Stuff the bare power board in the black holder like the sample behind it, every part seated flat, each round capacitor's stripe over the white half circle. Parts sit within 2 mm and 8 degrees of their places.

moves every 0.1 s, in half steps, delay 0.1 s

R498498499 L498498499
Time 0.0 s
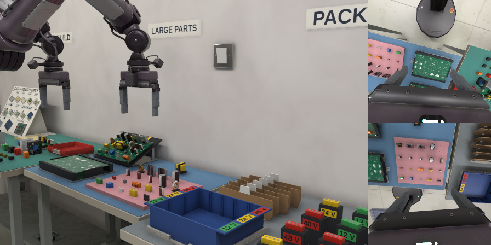C509 R468538543500600500584500445110e437447478 L388540591500600500416500555110e319429594

R498492499 L498494499
R496480499e501482504 L496480499e504484501
R496462499e501464504 L496462499e502466501
R496450499e501456504 L496452499e502458499
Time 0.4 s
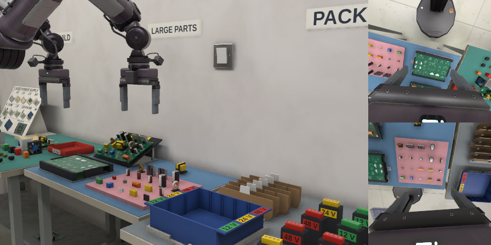C509 R468535544500600500584500445110e437446478 L388536591500600500416500555110e318427594

R495448497e499456504 L496450499e501458498
R498454499e501458504 L498454499e504460499
R498464499e504462505 L498464501e509464502
R498478501e508470506 L498480501e511472503
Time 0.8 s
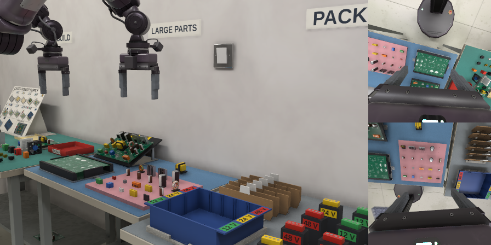C509 R468524543500600500584500445110e437436477 L388526591500600500416500555110e318417593

hold
hold
hold
hold
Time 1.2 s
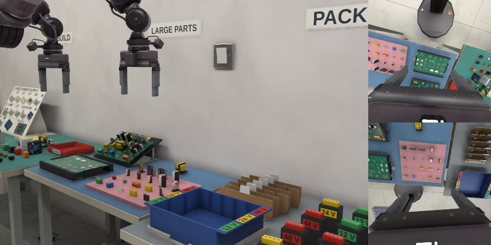C509 R468523544500600500584500445110e438432478 L388525591500600500416500555110e319414594

hold
B501498497
B503493489
R499500498 B505485478
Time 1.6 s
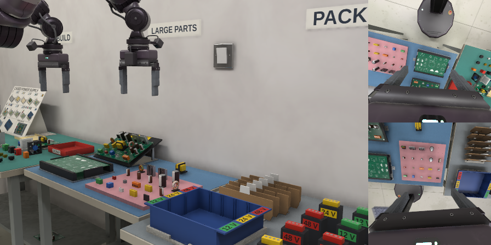C509 R468523543500600500583500445110e438432477 L389525591500600500417500555110e319414594

B508478466
B510470455
B512464446
B513459438
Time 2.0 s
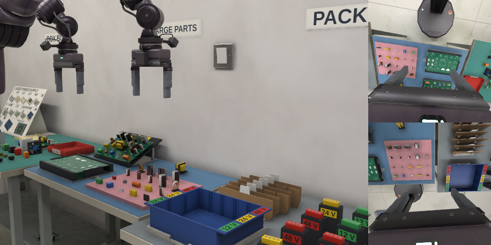C509 R479523527500600500578500437110e442433464 L404525583500600500422500563110e336414591

B514455432
B514452427
B515451425
B515450425
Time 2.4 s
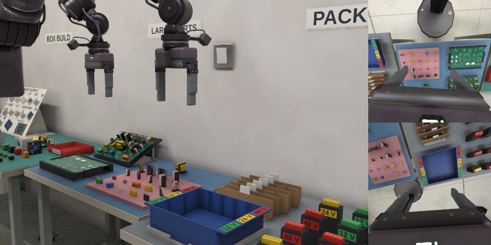C509 R499523483500600500561500421110e448433435 L439525554500600500439500579110e370414581

B515451426
B514453429
B513456433
B512461440
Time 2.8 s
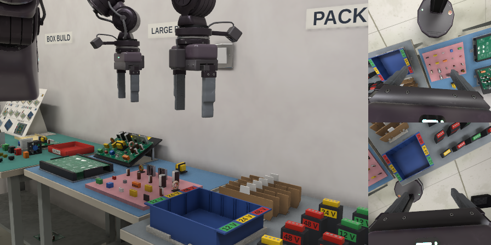C509 R507523443500600500544500410110e446433402 L463525525500600500456500590110e404413563

B511466448
B510473458
B507480469
B505487480
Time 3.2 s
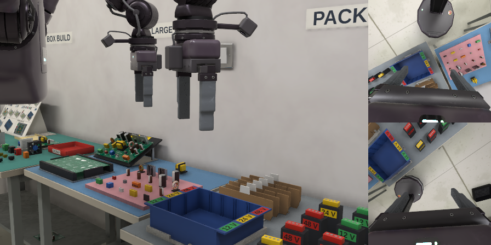C509 R507523407500600500527500404110e441432379 L478525495500600500472500596110e425413545

hold
hold
hold
hold
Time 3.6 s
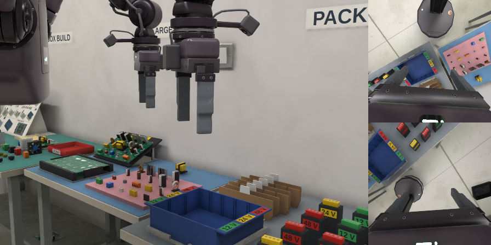C509 R506523403500600500525500403110e439432374 L479525492500600500475500597110e429413541

hold
hold
L495496506500492500500
L489492520500480500500
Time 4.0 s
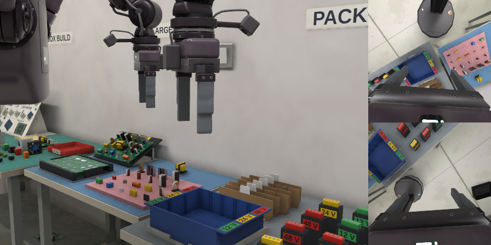C509 R507523402500600500525500403110e440433375 L479525492500600500474500597110e430414540

L482492537500464500500
L476496547499448498500
L472498554499434498500e502510564
L469498559500424500500e503516574
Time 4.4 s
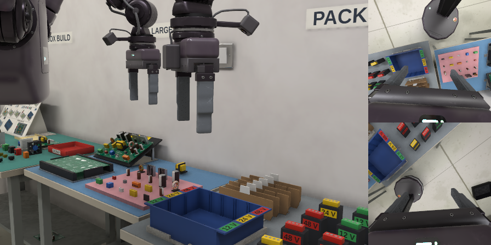C509 R506523403500600500525500403110e440432374 L476524500500600500444500583110e428413547

R498498501 L470500563501420502500
L470500563500422500500
R496498501 L468498563502422499500
L467498564502422499500
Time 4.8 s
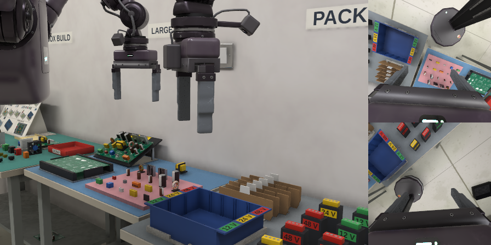C509 R507523403500600500525500403110e440432374 L469524513500600500407500537110e426416564

L468498563500422500500e481528572
L469500565500422500500
L469500565500422500500e477538571
L470498563500422500500e472540569
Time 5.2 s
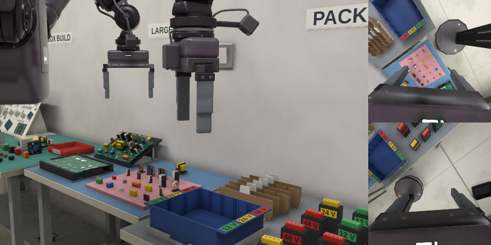C509 R507523403500600500525500403110e440432374 L463524527500600500403500478110e420421580

L470500561500420500500e470548567
L468500561501422502500e465548560
L468498563501422502500
L468500563502422499500
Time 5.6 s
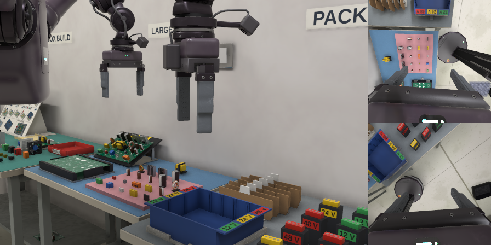C509 R507523403500600500525500403110e440433374 L456524541499600499433499426110e412431595

L468508563502422499500
L468516563500422500500
L470540563500422500500e454552536
L470564563500422500500e460560533
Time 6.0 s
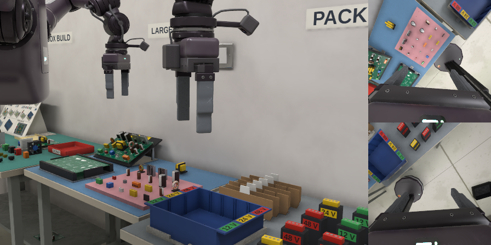C509 R506523403500600500525500403110e440433374 L450527555500600499487499401110e399441605

L468578563502422499500e460572533
L468586563502422499500
L471588558500426500500e456588521
L474588553500434500500e454590515
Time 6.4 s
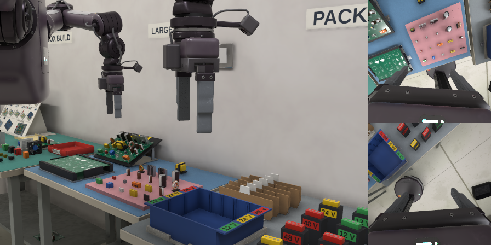C509 R507523403500600500525500403110e440433374 L444542567500600499539499408110e389458613

L481586541502450499500e467570510
L486578529502466499500e484542503
L494554514502482499500e499518502
L497532503
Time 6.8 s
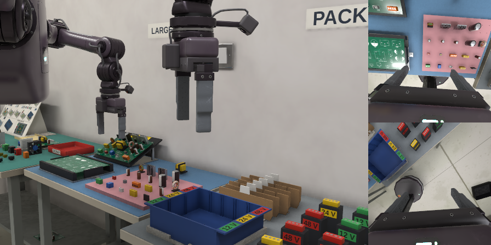C509 R506523403500600500525500403110e440433374 L439563576499600499573500432110e381473615

L499516498
L498506499
hold
hold
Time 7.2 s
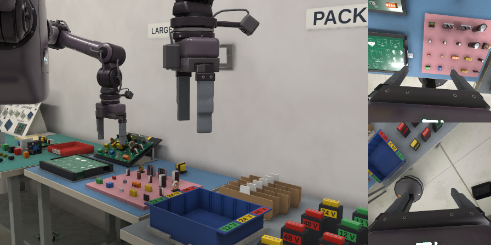C509 R507523403500600500525500403110e440433374 L439566577500600500574500433110e381474615

hold
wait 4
L496498501
hold
hold
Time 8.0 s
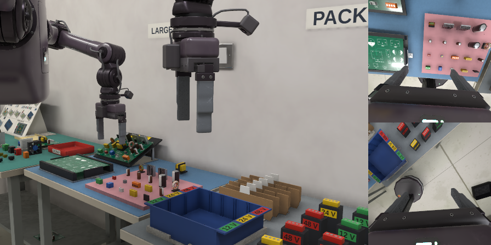C509 R507523403500600500525500403110e440433374 L439566577500600500574500432110e381474615

hold
L498496499500508500460
L498494501500518500460
L499494502500536500460
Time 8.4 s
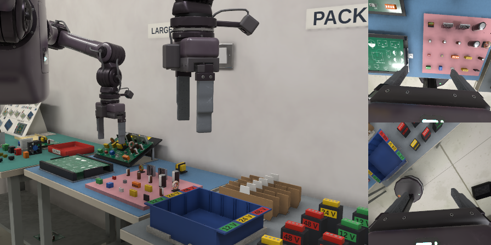C509 R507523403500600500525500403110e440433374 L439566577500600500571500429110e381474615

L499496502500552500460
L499498504500566500460
L499500504500574500460
L499504504500578500460
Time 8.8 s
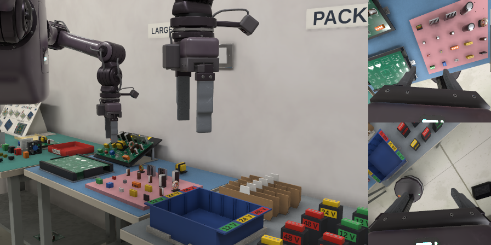C509 R506523403500600500525500403110e440433374 L439565577500600500542500409070e380475615

L501510504500578500460
L501530504500578500473
Re505500503 L501552504500576500500e515510502
L499572504499574498500e520516503
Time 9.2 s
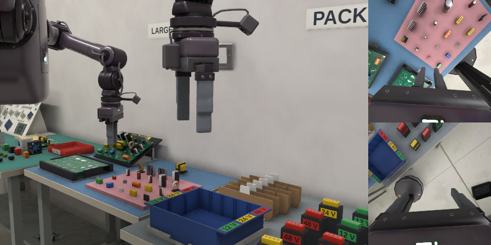C509 R506523403500600500525500403110e440433374 L440570578499600500476500403022e382475615

L499584504500568500500e527518500
L499584504500550500500e535520500
L498578501499534498500
L500558500499518498500
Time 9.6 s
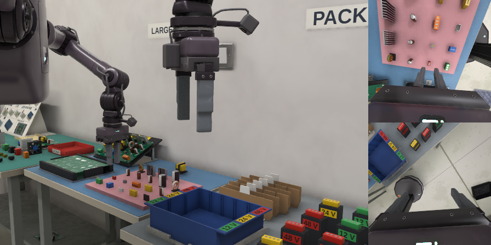C509 R507523403500600500525500403110e440433374 L440588579499600500437499423022e388479615

L498536499
L498514499
hold
L498498501
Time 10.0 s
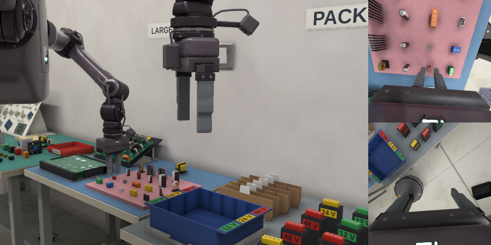C509 R507523403500600500525500403110e440432374 L440595579499600500433499426022e392481615

hold
L498502501500502500500
L501510502
L500518500
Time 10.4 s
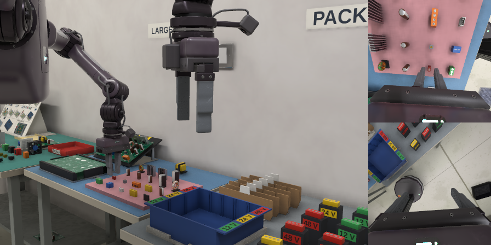C509 R506523403500600500525500403110e440432374 L440596579499600500432499426022e392481615

L500518500
L498512501501500498478
hold
L498500499500500500500
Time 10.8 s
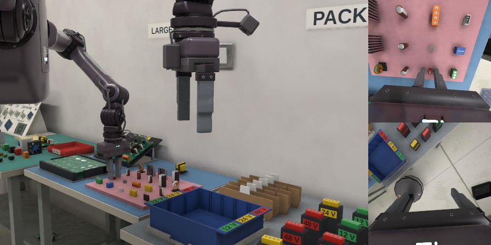C509 R507523403500600500525500403110e440432374 L440599579500600500432500426022e394482615

hold
hold
hold
hold
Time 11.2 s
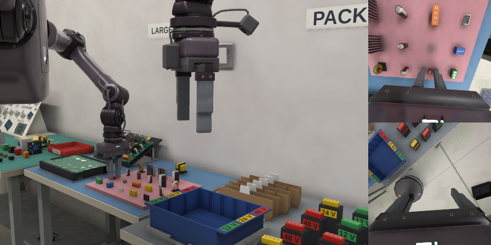C509 R507523403500600500525500403110e440432374 L440599579500600500432500426014e394483615

hold
L498496501
L496482501
L496466501500496500500
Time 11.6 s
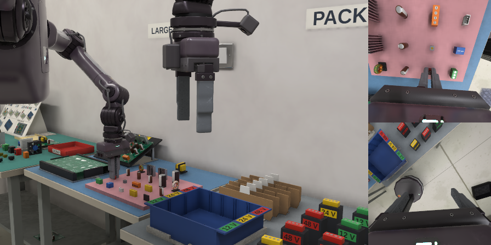C509 R507523403500600500525500403110e440432374 L440599579500600500432500426007e394482615

L489456505500486500500
L478454511500474500500
L468470518500456500500
L455490524500440500500
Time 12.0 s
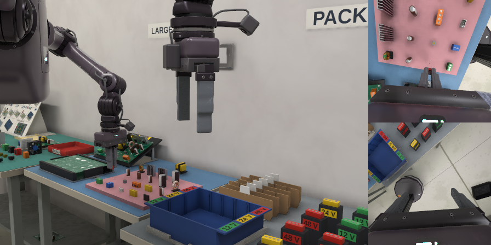C509 R507523403500600500525500403110e440432374 L437590581500600500444500417007e386480615

L450498527500430500500
L446500528500424500500
L444500529500422500500
L444500529500422500500
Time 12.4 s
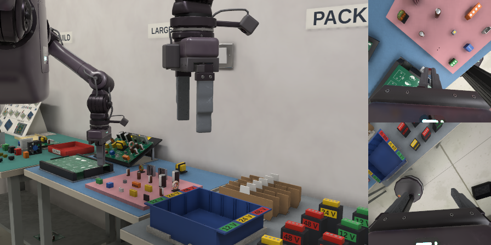C509 R506523403500600500525500403110e440432374 L426589587500600500496500400007e372479613

L444500529500424500500e433496476
L444500531500424500500e431500472
L446498530500422500500e439500468
L444498529500422500500
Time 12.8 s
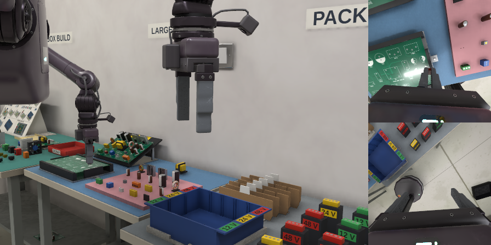C509 R506523403500600500525500403110e440433374 L414589594500600500553500415007e356478608

L444500529500424500500
L444500531500424500500e446496466
L446500530500424500500e448502463
L446500528500422500500e453502462
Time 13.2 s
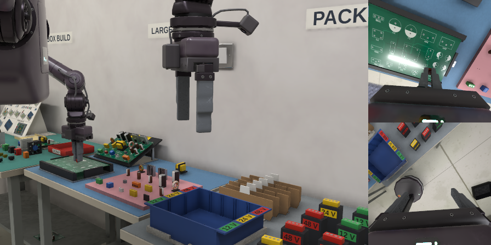C509 R506523403500600500525500403110e440433375 L403589599500600500588500453007e343477599

L444500529500422500500e456500463
L444498529500424500500e459502460
L444498531501424502500e464508463
L446500528501424502500e469508465
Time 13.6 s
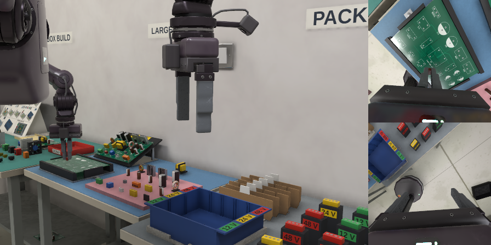C509 R506523403500600500525500403110e440433375 L390589607500600500598500518007e332477590

L448500528500428500500e472504467
L453500524500434500500e481496476
L464504519500448500500e493486496
L477510513500466500500
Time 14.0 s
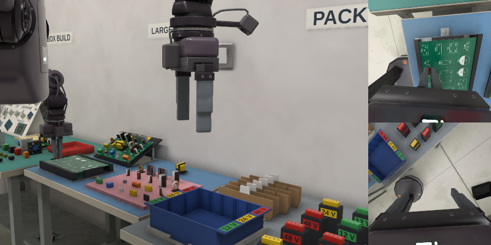C509 R506523403500600500525500403110e440432375 L379589612500600500576500565007e327478583

L487514506500484500500
L495514504
hold
L498502499500500500500
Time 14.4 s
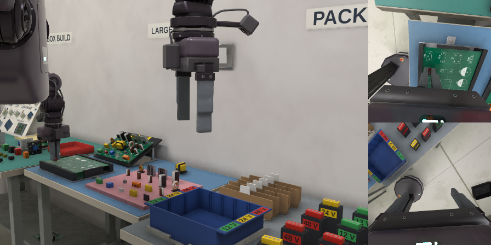C509 R507523403500600500525500403110e440432375 L377592614500600500568500573007e327477583

hold
hold
L501502498
L501506496
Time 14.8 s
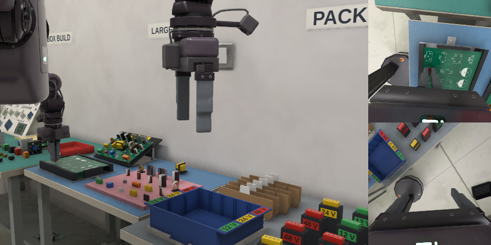C509 R506523403500600500525500403110e440432375 L377593614500600500568500573007e327477584

L498504499
L494502502
L496504501
L498506499
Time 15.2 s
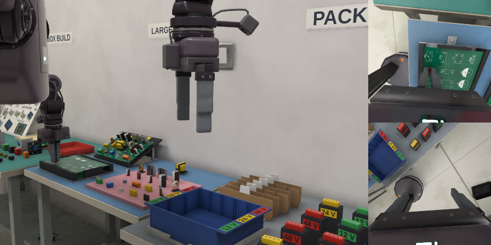C509 R506523403500600500525500403110e440432375 L377594614500600499568500573007e328477584

L498506499
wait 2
L498500499500500500510
L498500499500498500508
hold
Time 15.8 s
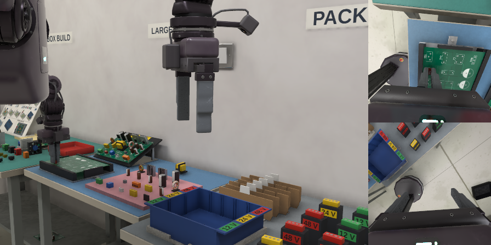C509 R506523403500600500525500403110e440432375 L377594614500600500568500573007e328478584

hold
hold
hold
L500492500
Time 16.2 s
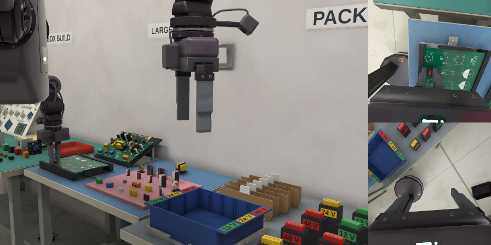C509 R506523403500600500525500403110e440432375 L377595613500600500567500574015e328478584

L499480498500502500500
L507472490500508500500
L521474479500516500500
L541482463500530500500e509498510
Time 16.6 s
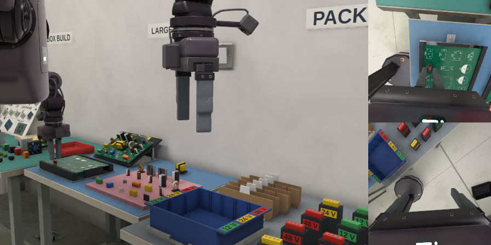C509 R506523403500600500525500403110e440432375 L378590612500600500570500571015e327476583

L562492442500544500500e520506525
L577498430500554500500e536508544
L586500423500562500500e553510560
L589500420499566498500e573506572
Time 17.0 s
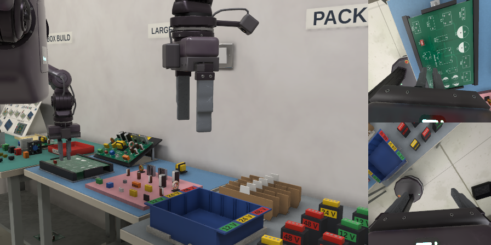C509 R507523403500600500525500403110e440432375 L393589599499600500591501542015e332476589

L589500418499566498500e605496582
L588498416500564500500e632498587
L590498415500564500500
L592500415500564500500
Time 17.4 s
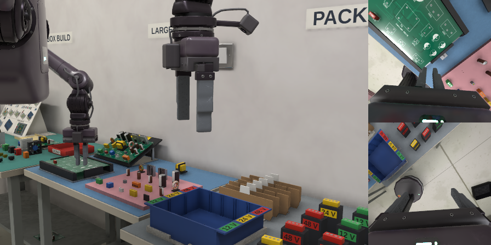C509 R506523403500600500525500403110e440432375 L411589584500600500600500499015e354477607

L590498417499566498500
L583504422499562498515
L575516430500554500500
L557524446500542500500
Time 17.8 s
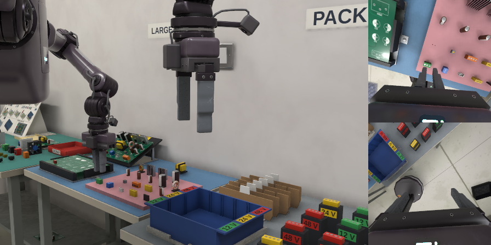C509 R507523403500600500525500403110e440432374 L431589566500600500588500452015e389482615

L537524464498528501500e577516484
L517518480499514498500e545506489
L505508494499506498500
hold
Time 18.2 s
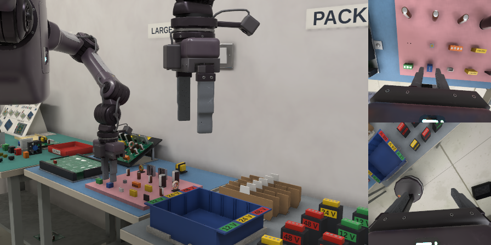C509 R507523403500600500525500403110e440433374 L441595557500600500574500433030e408486612

L498498501
hold
hold
hold
hold
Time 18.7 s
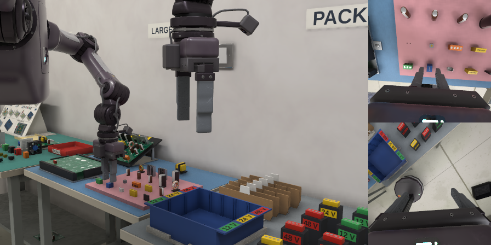C509 R507523403500600500525500403110e440433374 L441595557500600500573500432030e408486612

hold
L499512502
L499524504
L499522502
